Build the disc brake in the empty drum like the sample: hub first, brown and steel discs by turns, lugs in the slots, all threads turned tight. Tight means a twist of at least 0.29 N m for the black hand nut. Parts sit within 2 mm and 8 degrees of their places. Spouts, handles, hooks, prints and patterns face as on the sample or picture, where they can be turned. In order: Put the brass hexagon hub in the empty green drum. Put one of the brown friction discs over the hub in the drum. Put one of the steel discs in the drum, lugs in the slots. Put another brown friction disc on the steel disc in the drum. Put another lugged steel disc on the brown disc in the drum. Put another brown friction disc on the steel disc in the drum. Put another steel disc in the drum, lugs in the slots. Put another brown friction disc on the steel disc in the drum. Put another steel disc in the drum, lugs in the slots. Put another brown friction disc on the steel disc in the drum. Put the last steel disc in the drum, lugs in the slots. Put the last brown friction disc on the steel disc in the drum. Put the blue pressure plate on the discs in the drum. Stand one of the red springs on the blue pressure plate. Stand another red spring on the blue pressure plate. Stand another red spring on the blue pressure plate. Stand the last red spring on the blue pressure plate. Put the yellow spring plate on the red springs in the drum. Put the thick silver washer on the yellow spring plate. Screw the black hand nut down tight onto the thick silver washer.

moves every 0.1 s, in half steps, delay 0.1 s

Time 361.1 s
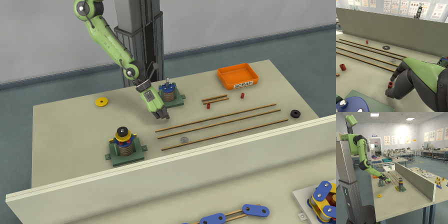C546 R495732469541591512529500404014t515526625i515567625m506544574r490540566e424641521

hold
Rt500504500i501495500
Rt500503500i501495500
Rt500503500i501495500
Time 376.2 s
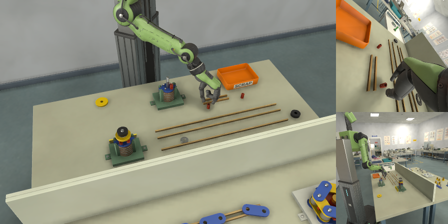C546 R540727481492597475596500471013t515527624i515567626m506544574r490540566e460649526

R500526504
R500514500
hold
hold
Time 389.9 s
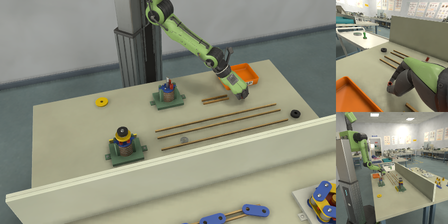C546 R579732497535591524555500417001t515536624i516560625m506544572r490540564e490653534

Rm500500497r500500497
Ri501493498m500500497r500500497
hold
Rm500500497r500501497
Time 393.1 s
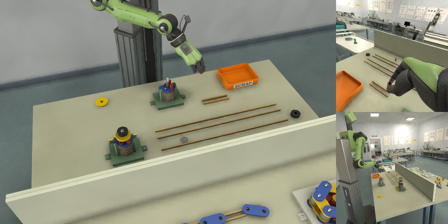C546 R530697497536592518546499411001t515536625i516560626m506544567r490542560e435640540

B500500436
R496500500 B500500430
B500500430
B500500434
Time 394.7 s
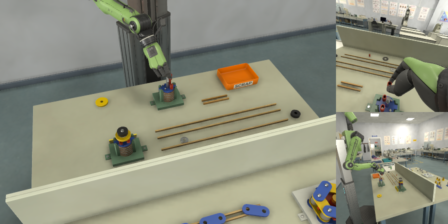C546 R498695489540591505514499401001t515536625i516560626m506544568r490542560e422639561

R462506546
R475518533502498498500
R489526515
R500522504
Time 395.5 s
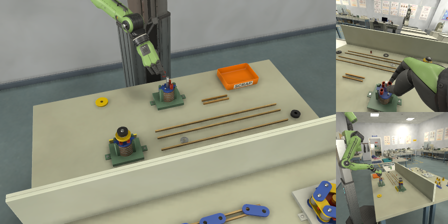C546 R492699497542591507516500401001t515536625i516560626m506544568r490542560e416633565

hold
R500500500
hold
hold
R498522498
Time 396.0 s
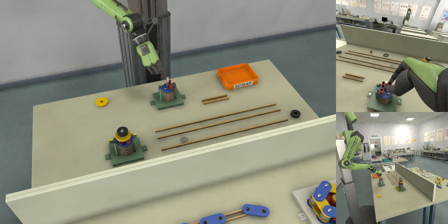C546 R492699497542591507516500401001t515536625i516560626m506544568r490542560e416633565

R498544496498500498500
R500552496
R502544498498500500500
R500532498
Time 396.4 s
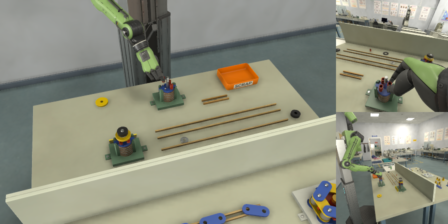C546 R492707496542590505516498401001t515536625i516560626m506544568r490542560e418635566

R500522500
R500516500
R500516500
hold
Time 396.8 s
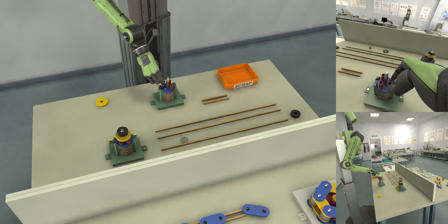C546 R492712496542591505516498401001t515536625i516560626m506544568r490542560e421637566

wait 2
Rt500502499i500498499
Rt500499500i500499500
Rt500498500i500502500
Rt500497500i500503500
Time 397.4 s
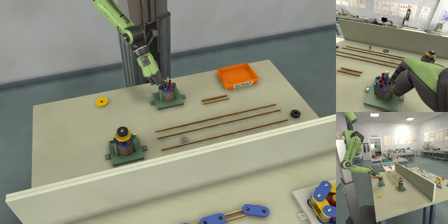C546 R492713496542591505516498401002t515535625i516560626m506544568r490542560e422637565

Rt500496500i500504500
Rt500496500m500500501r500500501
Ri499502500m500499503r500499503
Rm500499504r500499504
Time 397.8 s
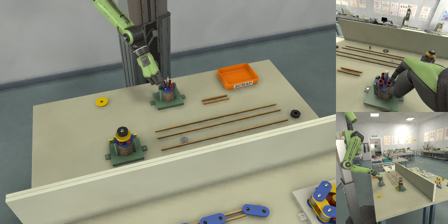C546 R492713496542591505516498401009t515530625i516564626m506544568r490542561e422637565

Ri499500500m500499504r500499504
R502498500m500500502
R500486500m500500502
R500464500r500500501
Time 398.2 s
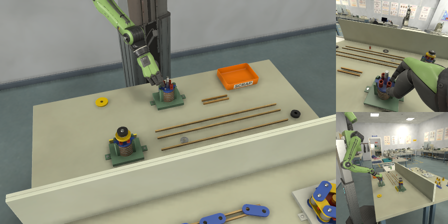C546 R492712496542591505516498401009t515530625i515564626m506543572r490541565e422637565

R500440498500498500500m500500502
R501416492
R505422469498498504500
R510456437497500510500
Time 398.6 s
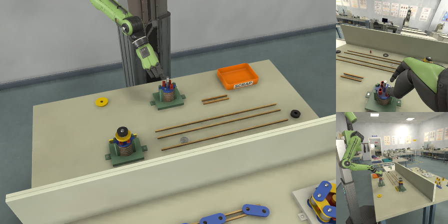C546 R492699495542591506517498401009t515530625i515564626m506543574r490541566e416634564

R513496408495504515500
R516520394496506517500
R517528390496508517500
R515524390495508515500
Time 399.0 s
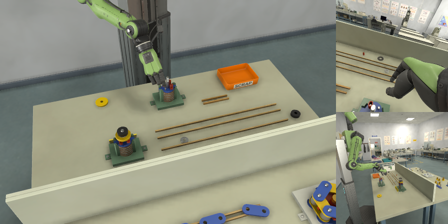C546 R494699477532595502514497401009t515530625i515564626m506543574r490541566e419639551

R513514388495510515500
R513506384497510514500
R515498384497510514500
R515492384499512514500
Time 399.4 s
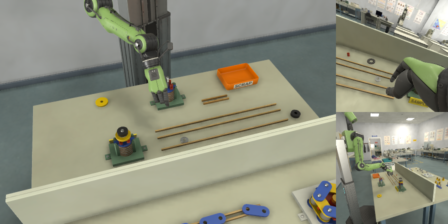C546 R497702454523597498508496400009t515530625i515564626m506543574r490541566e431646535

R513484390499512512500
R510476399499512510500
R506476419501510508500
R504480439501508506500
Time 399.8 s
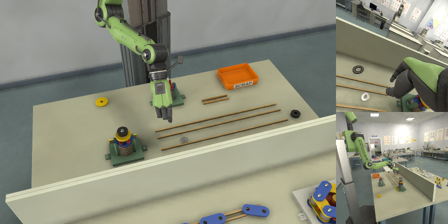C546 R500699432515599497500497400009t515530625i515564626m506543574r490541566e443647518

R500486464
R498492484
hold
R498498500500500500500
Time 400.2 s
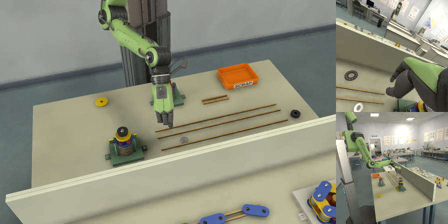C546 R500697426513599497498497400009t515530625i515564626m506543574r490541566e448646511

hold
hold
B500500504
B500500515
B500500532
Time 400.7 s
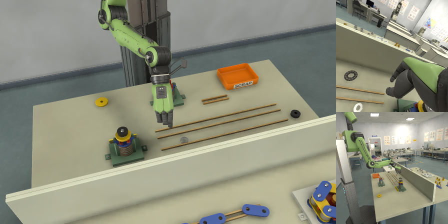C546 R500696426512599497498497400009t515530625i515564626m506543574r490541566e448646510

R504500502 B500500548
R506500501 B500500561
B500500570
R502500500 B500500574
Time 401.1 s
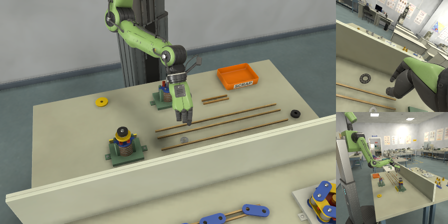C546 R519696429513599498510497401009t515530625i515564626m506543574r490541566e457646506

B500500574
B500500569
B500500560
B500500547
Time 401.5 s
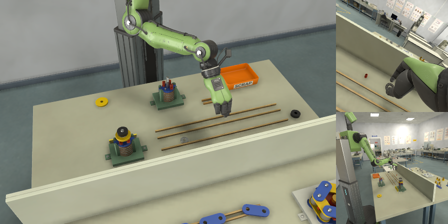C546 R550696439513599501530497405009t515530625i515564626m506543574r490541566e473646502

B500500531
R498500500 B500500514
R496500498
hold
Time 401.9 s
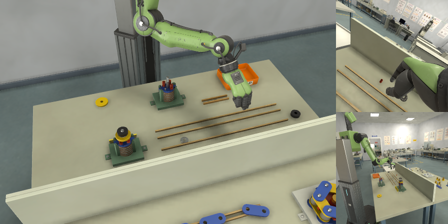C546 R564696446513599502540497408009t515530625i515564626m506543574r490541566e481646501

hold
hold
hold
R500502500
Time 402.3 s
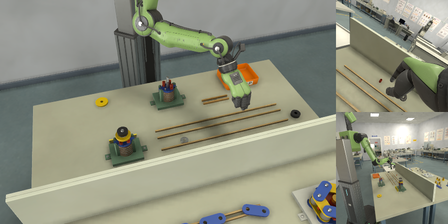C546 R563696445513599502539497408009t515530625i515564626m506543574r490541566e481646501

R500512500e500514500
R500528500e500530500
R500546500e500542500
R500556500e502544502
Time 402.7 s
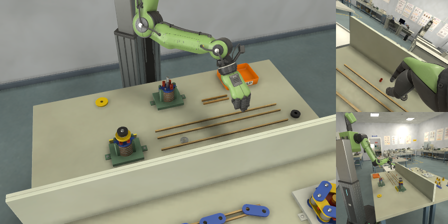C546 R563699445513599502539497408009t515530625i515564626m506543574r490541566e481648501

R500552500e502544502
R500546502e500544500
R500542502e500544500
R500542500e500544500
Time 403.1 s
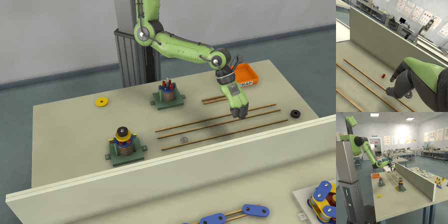C546 R563710445513599502540497408009t515530625i515564626m506543574r490541566e481657501

R500544500e500544500
R502542500e500544500
R500540502e500544500
R500528500e498540498
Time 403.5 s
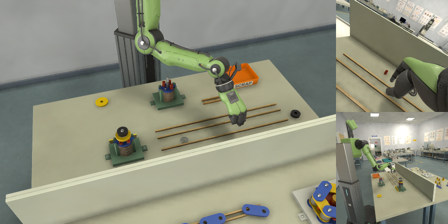C546 R563719445513599502540497408009t515530625i515564626m506543574r490541566e481667501

R500514500e498524498
hold
hold
hold
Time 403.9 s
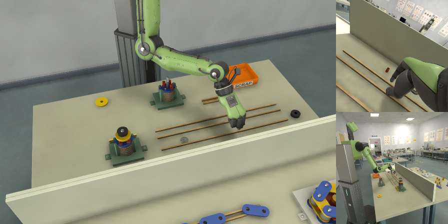C546 R563723445513599502539497408009t515530625i515564626m506543574r490541566e481672501

hold
R507502487500502502500t500497500i500503500
R515502470500504502500
R526500453500506504500t500497500
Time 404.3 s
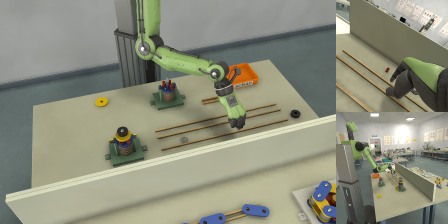C546 R563723445512599502539497408010t515529625i515565626m506543574r490541566e482672500

R531496443500508504500
R532492439500508504500
R527490443500506504500
R520492456500504504500
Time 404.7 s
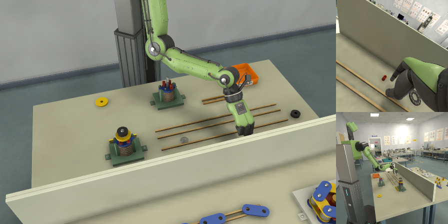C546 R569722434510599502534499406014t515526625i515567626m506543575r490541566e493669495

R513492471500504502500
R507496485
hold
R498498498500500500500
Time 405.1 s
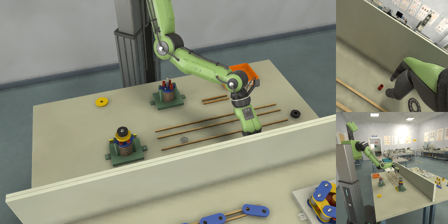C546 R573721427508600503532500405014t515526625i515567626m506543575r490541566e499665492

R498498500
hold
hold
hold
R511514505500494500500
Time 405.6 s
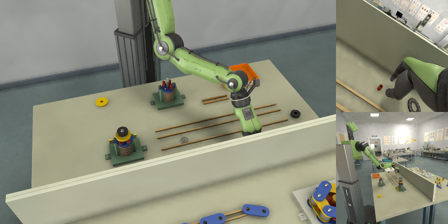C546 R572721427508600503532500405014t515526625i515567626m506543575r490541566e499665491

R521530508500488500500
R523540508500488500500
R517540506500490500500
R509534505
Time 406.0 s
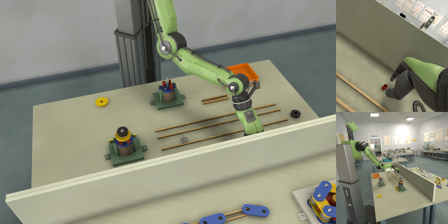C546 R575726428508600503537500407014t515526625i515567626m506543575r490541566e503665492

R502526502
R500514500
R500504500500500500500
hold
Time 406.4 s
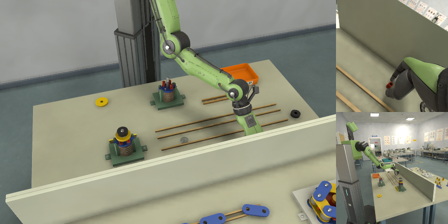C546 R576731429508600504540500408014t515526625i515567626m506543575r490541566e505665493

hold
R500500500t500506500i500495500
Ri500494500
Rt500506500i500494500
Rt500505500i501493500
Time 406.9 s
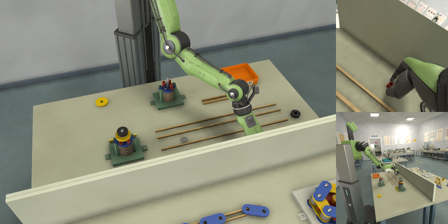C546 R576731429508600504540500408008t515530625i515563626m506543574r490541566e505665493

Rt500505500i501494500
Rt500505500i501493500
Rt500504498i500495498m500500499
Rt500508497i501491496m500500497r500500497
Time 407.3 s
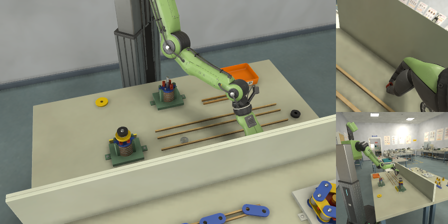C546 R577731429508600504540500408002t515534625i516559627m506543574r490541566e505665493

Rt501508497
Rt501511497i502491497m500500497r500500497
Rt501510498m500500497r500500497
hold
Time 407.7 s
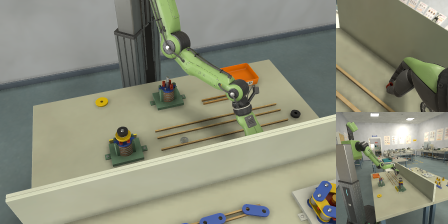C546 R576732429508600504540500408002t515534624i516557626m506543571r490541563e505665493

Ri501490497m500500497r500500497
hold
Rm500500497r500501497
hold
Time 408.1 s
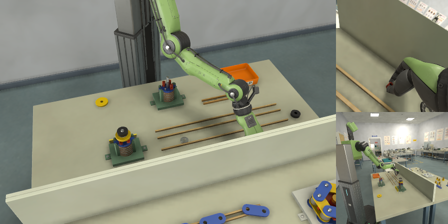C546 R576731429508600504540500408001t515534625i516558626m507543568r490541560e505665493

R500498500
R500490500m500501498r500501499
R500480500
R498466500500504500500
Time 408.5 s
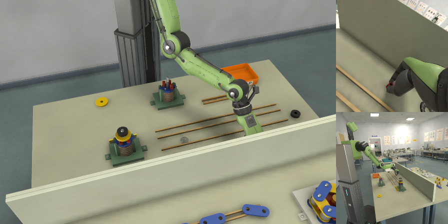C546 R577731429508600504540500408002t515534625i516558626m507544566r490542557e505665493

R492456499500506500500
R463462496494506503500
R431476493490502503500
R407496493486498505500
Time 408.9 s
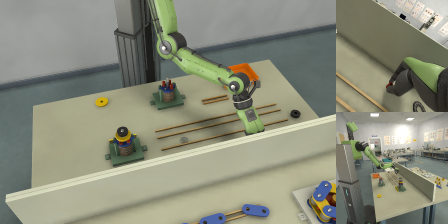C546 R574723428508600502537499407002t515534625i516558626m507545565r490542557e500666492

R399508496484494506500
R396514504484490506500
R397510514484486506500
R398504526486482505500
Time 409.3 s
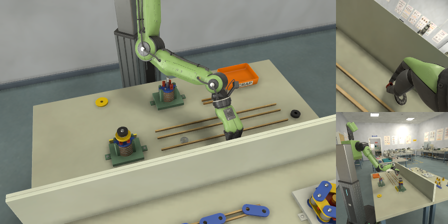C546 R554724427504600492540491409002t515534625i516558626m507545565r490542557e479667492

R403500536489478507500
R414496545493476507500
R430494549495476507500
R450496545498482504500
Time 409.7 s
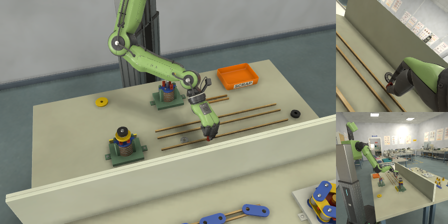C546 R534724433502599483554485417002t515534625i516558626m507545565r490542557e454661492

R469498535500486502500t502510497
R486500519
hold
hold
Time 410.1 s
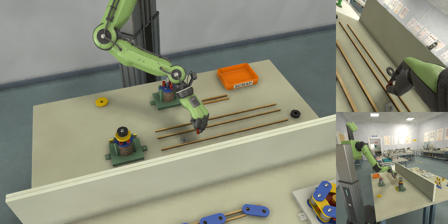C546 R526723440502598483563485423002t516534625i516558626m507545565r490542557e444655492

hold
hold
R500498500
R500490500e500492500
R500478500e500478500
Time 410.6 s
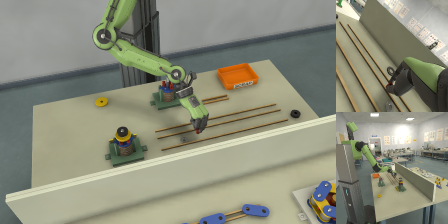C546 R526723440502599483562486423002t516534625i516558626m507545565r490542557e444656492

R500462500e500464500
R500448502e498452496
R500440500e495446494
R500446500e498450496
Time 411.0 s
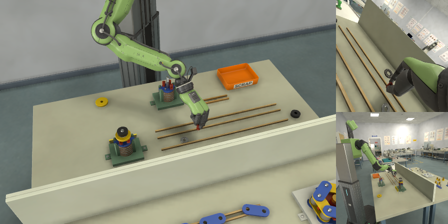C546 R526716440502598483562485423002t516534625i516558626m507545565r490542557e443649492

R500452500e500454500
R500456500e500456502
R500454500e500454500
R500454500e500454500
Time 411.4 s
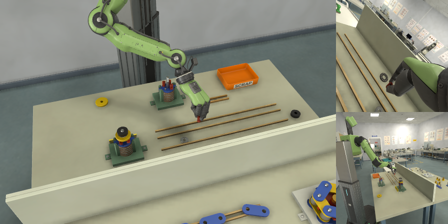C546 R526705440502598483562485423002t516534625i516558626m507545565r490542557e443638491

R500458500e502458504
R500472500e505468506
hold
hold
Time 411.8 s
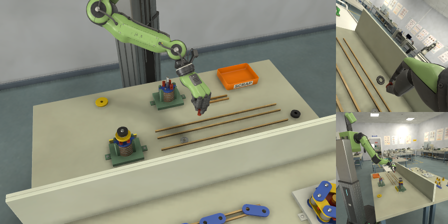C546 R526697440502599483562486423002t516534625i516558626m507545565r490542557e444630492

hold
hold
hold
R487502515500494502500
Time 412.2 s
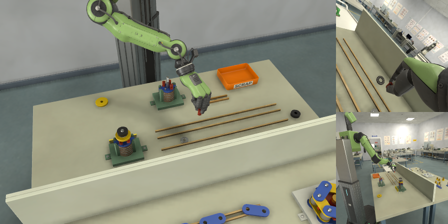C546 R526697440502599483562486423002t516534625i516558626m507545565r490542557e444630492

R475508533500486504500
R459512552502478504500
R448514567506472501500
R442514580508470503500
